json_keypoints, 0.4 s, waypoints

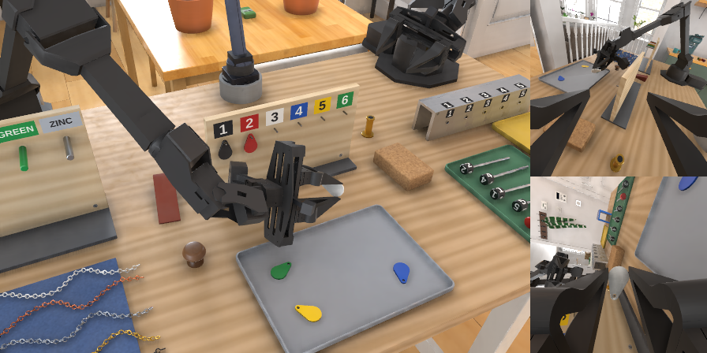R 463 -32 82, -6 95 -31, 34 -27 -90, 23. L 301 181 185, 30 -91 -28, -92 -35 16, 66. Camera 906 -350 558, -70 32 -64, 41 91 1
{"right": {"points": [471.0, -146.3, 118.2, 456.0, -26.6, 100.9, 470.7, -38.1, 62.1]}, "left": {"points": [265.2, 290.5, 219.3, 261.3, 166.0, 192.0, 340.7, 196.2, 178.5]}}

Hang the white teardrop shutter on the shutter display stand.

{"right": {"points": [467.3, -157.8, 122.5, 412.2, -50.5, 107.1, 418.8, -59.9, 69.1]}, "left": {"points": [265.2, 290.4, 219.5, 261.3, 166.0, 192.0, 340.6, 196.2, 178.6]}}
